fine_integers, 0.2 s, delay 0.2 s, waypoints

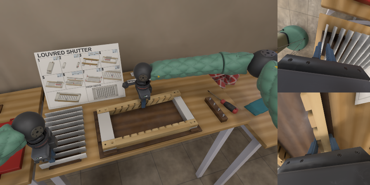R 743 -12 34, 0 0 -100, 100 -1 0, 34. L 538 423 75, 0 0 -100, 100 -1 0, 16. Base. Camera 139 193 736, 68 -21 -70, -29 -96 1
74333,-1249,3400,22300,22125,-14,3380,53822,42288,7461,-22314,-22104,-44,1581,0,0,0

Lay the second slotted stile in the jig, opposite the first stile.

74533,-947,3267,22317,22089,-33,0,53836,42265,7408,-22306,-22113,-54,1581,7,54,3
